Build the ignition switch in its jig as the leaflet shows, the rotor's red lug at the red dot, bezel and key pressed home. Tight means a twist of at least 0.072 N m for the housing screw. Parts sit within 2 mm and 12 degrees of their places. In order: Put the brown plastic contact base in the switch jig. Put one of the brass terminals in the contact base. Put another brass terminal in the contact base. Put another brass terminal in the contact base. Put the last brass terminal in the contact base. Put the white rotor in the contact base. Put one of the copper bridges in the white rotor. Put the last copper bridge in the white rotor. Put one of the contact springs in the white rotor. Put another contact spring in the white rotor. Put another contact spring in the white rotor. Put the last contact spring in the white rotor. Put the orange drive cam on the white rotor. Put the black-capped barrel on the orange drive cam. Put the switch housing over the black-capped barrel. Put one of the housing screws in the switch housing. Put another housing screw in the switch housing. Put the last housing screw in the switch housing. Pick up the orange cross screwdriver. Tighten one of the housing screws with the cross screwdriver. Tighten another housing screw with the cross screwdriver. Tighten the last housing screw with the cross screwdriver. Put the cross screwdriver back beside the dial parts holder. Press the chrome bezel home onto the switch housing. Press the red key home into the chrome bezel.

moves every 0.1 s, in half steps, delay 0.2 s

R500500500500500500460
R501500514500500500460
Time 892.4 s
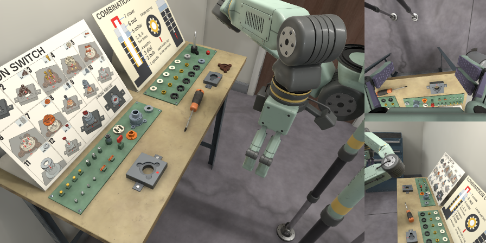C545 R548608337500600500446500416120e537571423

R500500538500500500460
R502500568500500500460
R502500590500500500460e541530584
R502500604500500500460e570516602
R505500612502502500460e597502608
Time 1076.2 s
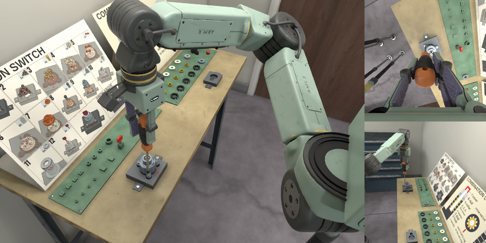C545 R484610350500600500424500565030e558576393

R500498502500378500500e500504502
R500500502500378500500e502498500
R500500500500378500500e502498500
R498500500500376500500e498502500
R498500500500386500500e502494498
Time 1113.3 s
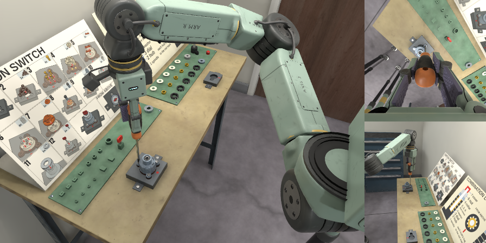C545 R476611359500600500451500587030e555576393

R500500502500378500500e498502500
R500500502500376500500e500498498
R500498502500378500500e496504500
R500498498502378500500e498500500
R498500500500378500500e498500500
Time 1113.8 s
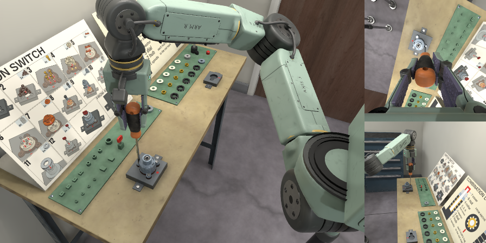C545 R476611359500600500400500496030e556577393

R500502502500384500500e500498500
R500508500500424500500
R500514498502476500500
R500512500500542500500
R500506500500592500500
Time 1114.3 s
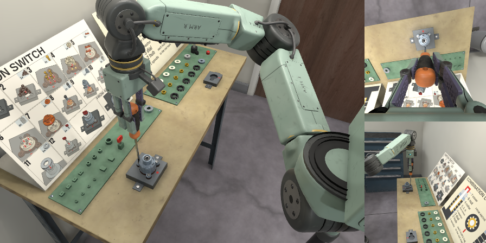C545 R476611359500600500446500416030e556577393

R500506500500618500500
R502506498500626500500
R500506498500624500500e509480491
R502506502498626500500e502498498
R500506500498626500500e498504500
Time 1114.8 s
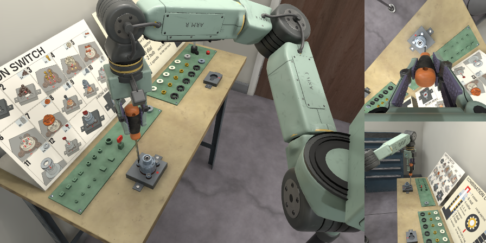C545 R476612359500600500404500472030e559569390

R500506500498626500500e500502500
R500506498500624500500e498500500
R500506498500626500500e498504502
R500506500498626500500e500500500
R500506500498626500500e502498500
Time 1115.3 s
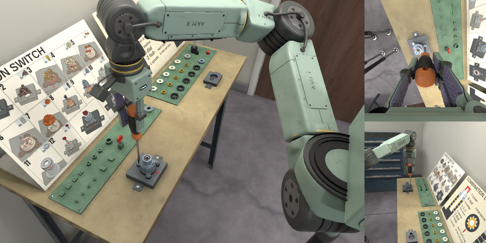C545 R476612359500600500431499573030e559569390

R500506500498626500500e498504502
R498506498500626500500e496510504
R498506498500624500500e498502500
R498506498500626500500e500502502
R500506500498626502500e502504502
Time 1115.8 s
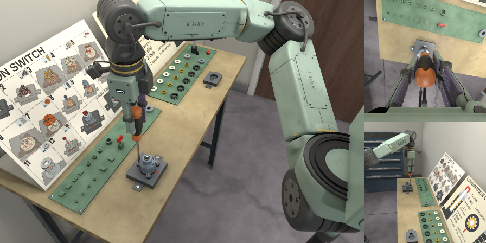C545 R476612359500600501543499590030e559569390

R500506502498624502500e504504502
R498506502498628500500e502504502
R498506500500626500500e500500500
R498506500500624500500e504492496
R500506500500616502500e504500500
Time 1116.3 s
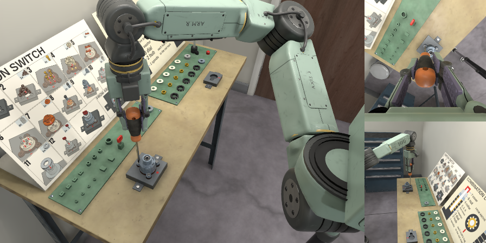C545 R476612359500600500599500513030e559569390

R498506500500578500500
R498506500500532500500
hold
hold
R498498500500496500500
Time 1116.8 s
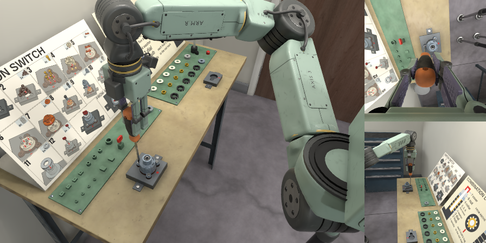C545 R476612359501600500581500441030e559567389

R500490500500486500500
R500490500500450500500e491526513
R500494500500412500500e483544519
R500500500500388500500
R500500500500380500500e487530511
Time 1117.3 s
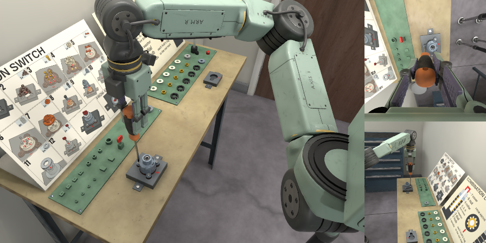C545 R476611359500600500588500453030e558569390

R502500498500376500500e490520507
R502500500500380500500e498502500
R500500500500376500500e502496498
R500498502500376500500e502498500
R500498500500374500500e502496500
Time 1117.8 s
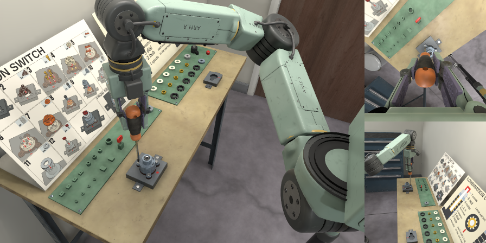C545 R476611359500600500585500553030e555577393

R500500500500376500500e498504502
R502500500500378500500e502498500
R502500500500378500500e500502500
R500500502500376500500e500500500
R500500500500378500500e500500500
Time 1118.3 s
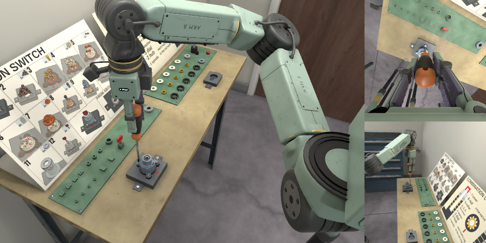C545 R476611359500600500492500600030e556577393

R500500500500378500500e500500500
R500500500500376500500e502496498
R500500502500376500500e500498498
R500498502500378500500e498502500
R500498502500374500500e500498500
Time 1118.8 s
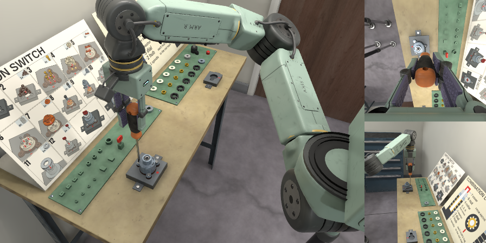C545 R476611359500600500408500538030e556576393

R500500498502378500500e496504502
R500500498502378500500e500498500
R500502500500386500500e496508502
R500508500500426500500e500506502
R500514498500470500500e504500500
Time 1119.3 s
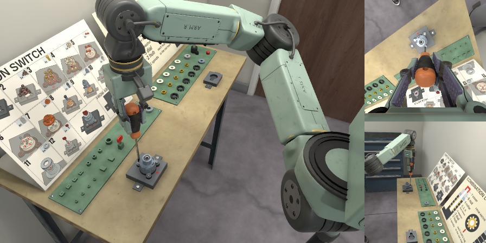C545 R476611359500600500423500436030e555577393

R500510500e506494498
R500506500e502498500
Re500504502
hold
R502506500500506500500
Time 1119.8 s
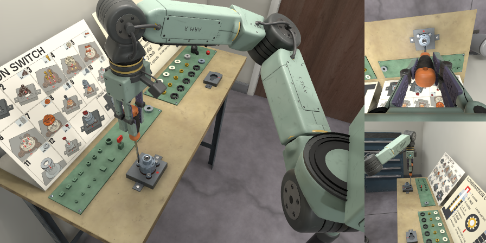C545 R476612359500600500449500414030e556577393

R502506500500538500500
R498506500500576498500
R498506502498596498500
R502506500500600500500
R502506500500600500500
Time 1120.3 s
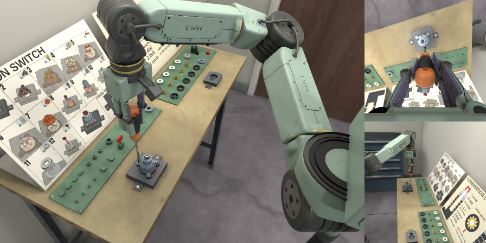C545 R476612359500600500429500430030e557574392

R502506498500602500500
R498506498500602498500
R498506498500600498500
R502506502498600500500
R502506502498600500500
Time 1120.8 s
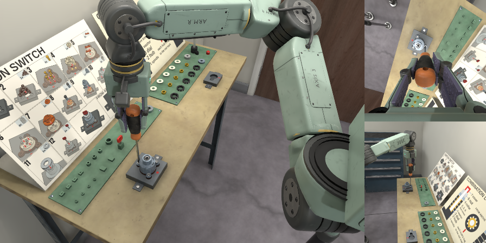C545 R476612359500600501402500520030e561561386

R502506498500600500500e505480488
R500506498500600498500e496496496
R498506498500602498500e496504502
R502506500498602500500e498502500
R500506498500602500500e500500500
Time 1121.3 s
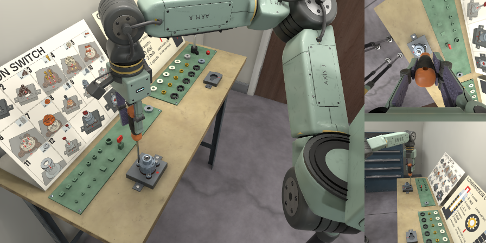C545 R476612359499600501445499583030e563557383

R502506500498602500500e500502502
R500500500500484500500e498506504
hold
hold
hold
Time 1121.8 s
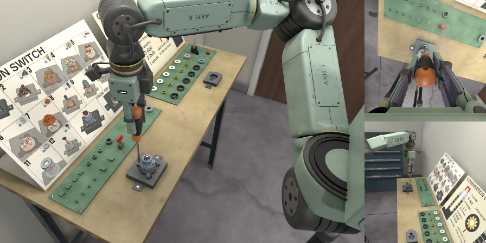C545 R476612359499600501503499600030e563557383

hold
R500500502500504500500
R500498502500508500500e498504502
R500494502500508500500e494512506
R500490500e493516510
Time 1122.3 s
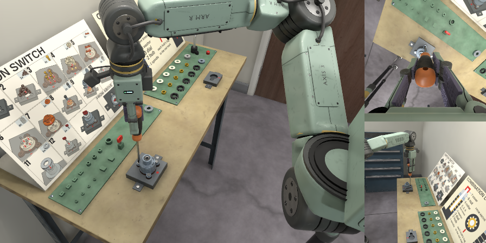C545 R476612359499600500488500599030e563557383

R500486500500496500500e491516511
R500482500500484500500e487528517
R505484512500450500500e480562533
R507490524500416498500e482574537
R512496525500396498500
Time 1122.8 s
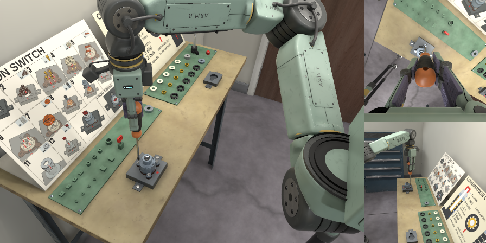C545 R476609359499600501482499598030e562562386

R515498521500390498500e499548520
R519500517500388500500e513522509
R521500513500390500500e520504503
R522500505502390500500e518504503
R518500499502390498500e516500501
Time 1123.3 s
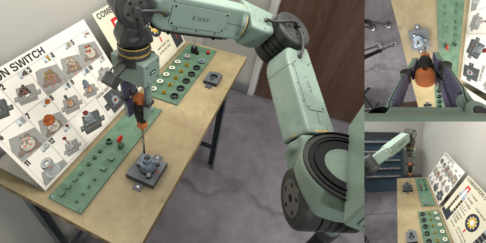C545 R480608365499600499410500544030e561576393

R518500499500390498500e520490497
R520500495500388498500e522490497
R521498489500390500500e516502501
R519500485500392500500e514498499
R515502481500396498500e506502502
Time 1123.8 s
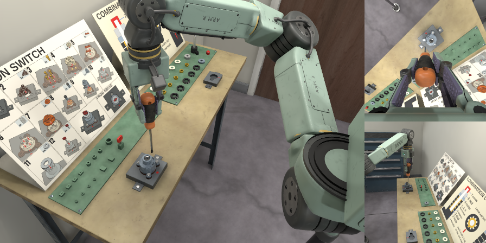C545 R485608364500600500413500450030e566575393

R509502477500408498500e506492498
R505502484500442500500e506490496
R503500492e506490496
hold
hold
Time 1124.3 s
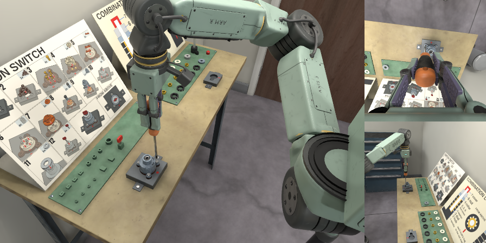C545 R488608360500600500469501405030e568574392

R500502500
R500508500
R498516500500506500500
R498516500500538500500
R500510502500574500500
R500506502500594500500
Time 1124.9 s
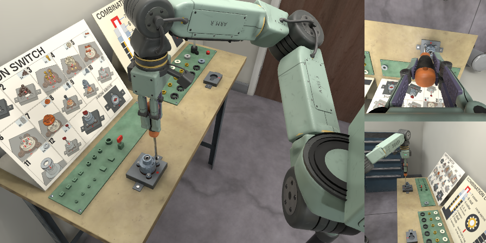C545 R488610360500600500468500405030e568574392

R500506500502596500500
R500506500502598500500
R500506500502598500500e515472485
R502504502500600500500e507488492
R502504502500598500500e504496498
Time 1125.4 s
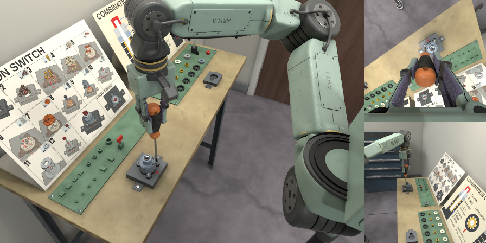C545 R488611360500600500411500453030e572565388

R502506498502598500500e500500500
R498506498502598498500e498498500
R498504500500596498500e496502500
R502504500500596500500e500502502
R502504500500598500500e500504502
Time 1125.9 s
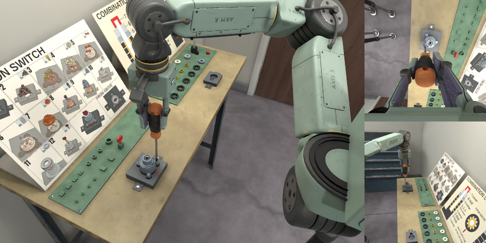C545 R488611360500600500408500539030e573563387

R502506500500598500500e500502500
R498504500500598498500e496502500
R498504500500596498500e496500500
R500504500500598500500e498500500
R500504500500598500500e500502502
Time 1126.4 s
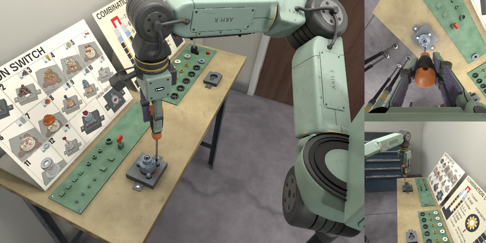C545 R488611360500600500469500595030e574564387

R500504500500598500500e498500500
R500504500500598500500e498504502
R500504496502596500500e500500500
R500504500500596500500e498502500
R498504500500598500500e498500500
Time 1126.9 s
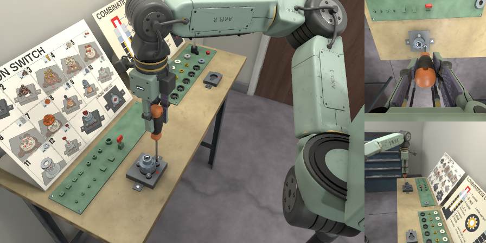C545 R488611360500600500554500584030e573563387

R498504500500598500500e500502502
R498504500500598500500e500502502
R498504500500598500500e502502502
R498506500500596500500e502504502
R502504500500596502500e502502500
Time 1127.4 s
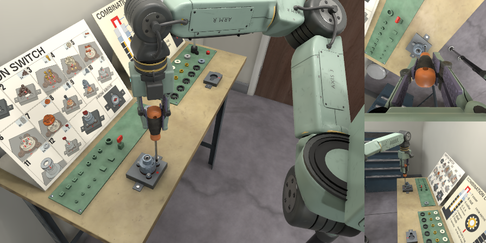C545 R488611360501600500599499514030e573563387

R502504500500578502500e504504502
R498504500500546500500
hold
hold
hold
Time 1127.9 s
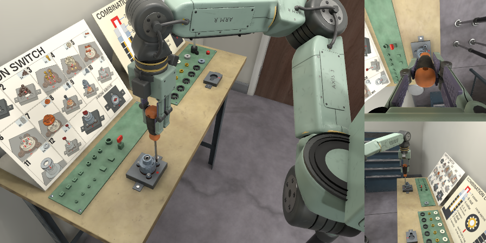C545 R488611360500600500584500446030e573563387

R502496500500494502500e499516510
R502490500500482502500e495528516
R498490500500448500500e485540523
R500494500500412500500
R500498498500386500500
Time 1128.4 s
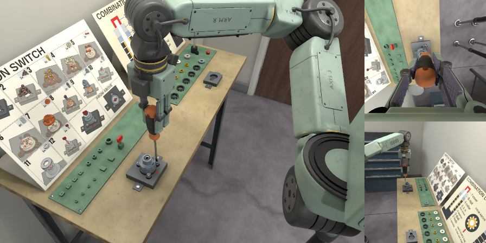C545 R488611360500600500586500449030e572565388

R502500500500380500500e477550521
R500500500500376498500e485522509
R498500500500380498500e496504502
R500500500500378500500e500500500
R502500500500378502500e504500500
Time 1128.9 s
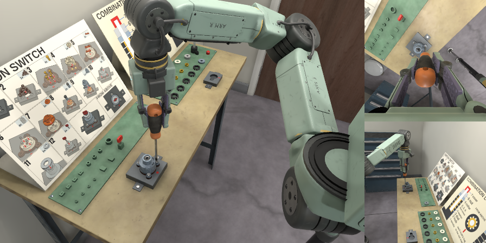C545 R488610360500600500592500540030e567576393

R500500500500378500500e504498500
R502500498500374500500e498502500
R502500500500376500500e500500500
R502500500500376500500e506498500
R500498500500378500500e498500500
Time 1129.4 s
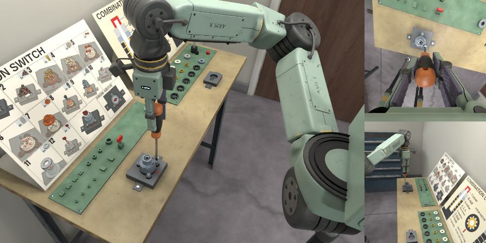C545 R488610360500600500507500600030e567576393

R500500500500378500500e498502500
R500500502500376500500e500496498
R498500502500376498500e500500500
R500498500500378500500e496502500
R500500500500378500500e502500500
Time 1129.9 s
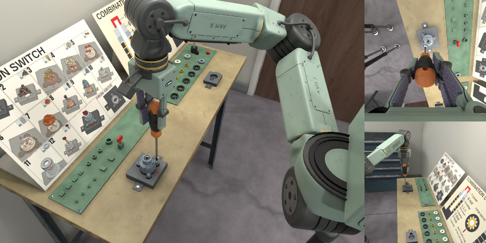C545 R488610360500600500409500542030e568576393

R502500502500376500500e502496498
R498500500500376498500e496500500
R500500500500378500500e496498498
R500502500500386500500e500500500
R500508500500426500500
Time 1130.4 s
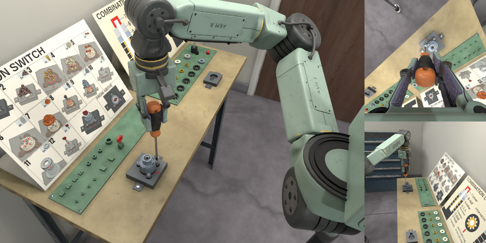C545 R488610360500600500415500447030e567577393

R500514500500476500500e502502500
R500512500500544500500e513478491
R500506500502594500500e525452480
R500506498502620500500
R502506502500626500500e515466483
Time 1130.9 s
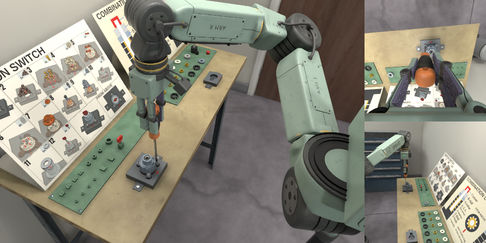C545 R488611360500600500443500418030e569575393

R500506502500626500500e506492496
R500506500500626500500e502498498
R502506500500626500500e500502500
R500506500500628500500e500504502
R500506500500628500500e496506504
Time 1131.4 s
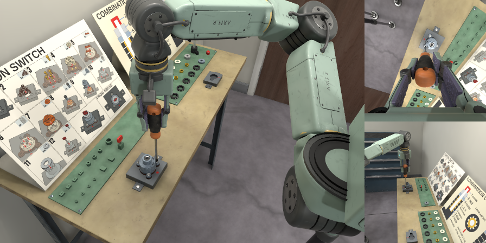C545 R488611360500600500401500511030e572568389

R498506500500628498500e498498500
R500506500500628500500e500500500
R500506500500626500500e500504502
R500506500500630500500e498508504
R498506500500628500500e500500500
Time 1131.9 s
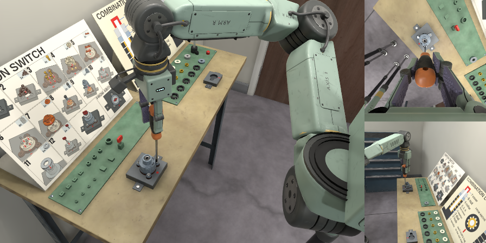C545 R488612360500600500465500594030e572568389

R498506500500628500500e502500500
R498506500500626500500e500504502
R498506500500626500500e500506504
R500506500500628502500e504502502
R500506500500630502500e506498500
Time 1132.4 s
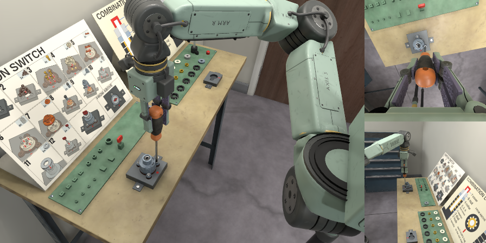C545 R488612360501600501569499573030e571568389

R500506502500628502500e504502500
R498506504498626500500e502502500
R498506502500618500500e509484491
R498506502500578500500
hold
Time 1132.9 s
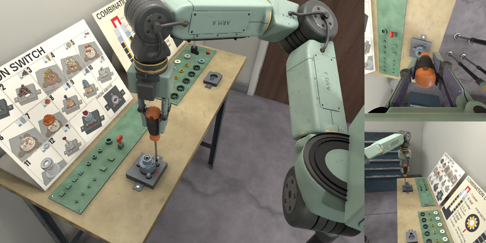C545 R488612360501600500595500470030e571568389

hold
hold
R502498498502498502500
R502490498502486502500
R498488500500450500500
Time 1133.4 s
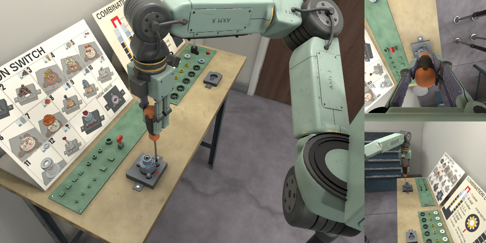C545 R488612360501600500580499440030e572565388

R500494504498412500500
R500500500500390500500
R500500500500382500500
R502500496502376500500e479536515
R498502500500376498500e494506502
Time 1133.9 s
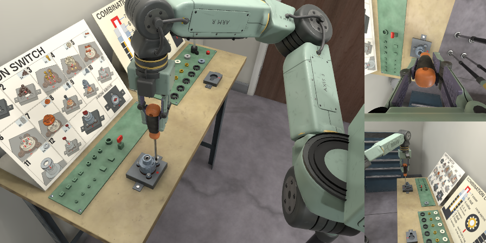C545 R488610360500600500599500488030e570572391

R500500500500376500500e500494498
R500498500500376500500e500500500
R500500500500376500500e502500500
R502500500500376500500e502498498
R502498500500376500500e500504502
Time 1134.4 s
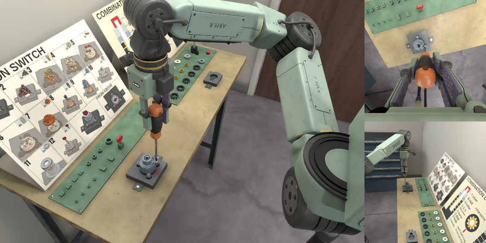C545 R488610360500600500556500583030e568576393

R502498500500378500500e500502502
R498500500500374498500e500494498
R498500500500376498500e502498500
R500500500500380500500e500504502
R500500500500376500500e504498500
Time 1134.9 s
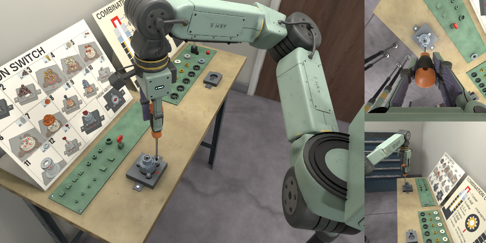C545 R488610360500600500451500587030e568576393

R502500500500374500500e502500500
R502500500500378500500e496504500
R500500502500376500500e500500500
R498500500500376498500e500494498
R498498500500376498500e498500500
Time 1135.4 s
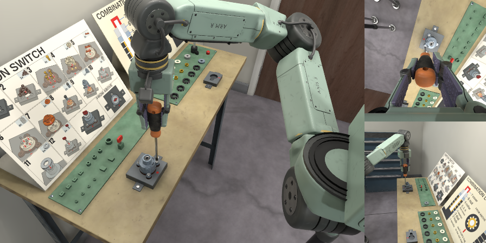C545 R488610360500600500400500498030e568576393

R500500500500384500500e500500500
R500508500500426500500e504500500
R500514500500478500500e506498500
R500512500500544500500e511480491
R500506502500594500500e517470487
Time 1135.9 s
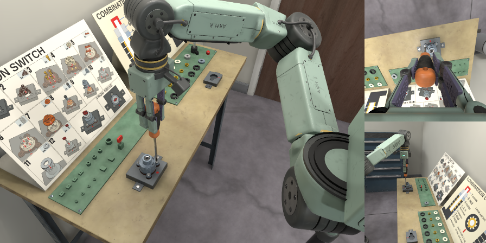C545 R488611360500600500447500415030e568576393

R502506502500618500500
R502506502500626500500e515468485
R502506500500626500500e506488494
R498506500500626498500e500496498
R498506500500626498500e496502500
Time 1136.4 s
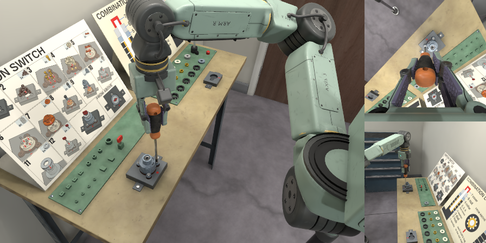C545 R488612360500600500404500473030e572569390

R502506500500626500500e498504502
R502506500500628500500e502498500
R500506500500628500500e502498500
R500506498500624500500e496502500
R500506498500624500500e494510504
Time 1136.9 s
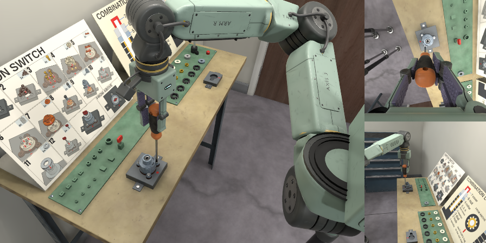C545 R488612360500600500433500574030e572568390

R498506500500624500500e498504502
R498506500500626500500e500500500
R498506500500624500500e500504502
R498506500500624500500e500500500
R498506500500628500500e504498500
